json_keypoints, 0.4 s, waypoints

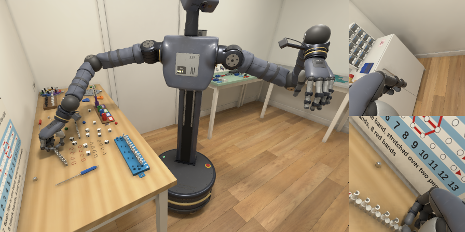R 575 -501 22, 6 -3 -100, 90 -43 7, 0, tips 17 37 107, 19 55 108, 7 43 74, -9 40 66, -21 39 59. L 390 459 320, 0 0 -100, -100 0 0, 96, tips 15 12 123, 21 -106 124, 4 -106 125, -13 -107 122, -28 -104 102. Base. Camera 1032 164 530, -86 -21 -47, -25 97 3
{"right": {"points": [567.7, -496.9, 141.9, 566.0, -496.4, 21.5, 584.0, -505.0, 22.9], "thumb": [17.5, 36.7, 107.0], "index": [18.8, 55.2, 108.3], "middle": [6.5, 43.3, 74.2], "ring": [-9.5, 39.8, 65.5], "little": [-21.2, 38.8, 59.3]}, "left": {"points": [389.6, 459.1, 440.1, 331.7, 459.1, 320.1, 447.7, 459.0, 320.1], "thumb": [15.0, 12.0, 123.1], "index": [21.1, -105.7, 124.2], "middle": [4.0, -106.2, 125.3], "ring": [-12.5, -106.9, 121.5], "little": [-28.1, -104.4, 102.2]}, "base": [0.0, 0.0, 0.000]}

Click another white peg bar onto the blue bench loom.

{"right": {"points": [567.5, -496.9, 142.1, 565.9, -496.4, 21.7, 583.8, -505.2, 23.0], "thumb": [17.9, 39.1, 104.1], "index": [19.4, 51.3, 105.4], "middle": [6.5, 43.3, 71.2], "ring": [-9.5, 39.8, 62.5], "little": [-20.7, 38.8, 56.2]}, "left": {"points": [390.3, 458.3, 439.6, 332.4, 458.2, 319.5, 448.4, 458.2, 319.6]}, "base": [0.0, 0.0, -0.001]}
